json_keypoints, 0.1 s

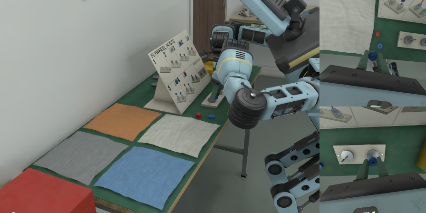R 425 -149 73, 1 -2 -100, -12 -99 2, 25. L 443 125 134, 28 -13 -95, -42 -91 0, 25. Base. Camera 466 1365 721, 14 -88 -46, -99 -14 -4
{"right": {"points": [424.0, -146.3, 193.1, 427.3, -126.4, 72.7, 422.0, -170.8, 73.5]}, "left": {"points": [410.1, 140.6, 248.7, 433.6, 104.6, 134.4, 452.6, 145.2, 134.3]}, "base": [0.0, 0.0, 0.000]}

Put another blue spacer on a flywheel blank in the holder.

{"right": {"points": [423.8, -146.3, 187.2, 426.9, -128.9, 66.9, 422.2, -168.4, 67.6]}, "left": {"points": [410.1, 140.6, 248.7, 434.6, 106.8, 134.4, 451.6, 143.0, 134.3]}, "base": [0.0, -0.2, 0.000]}
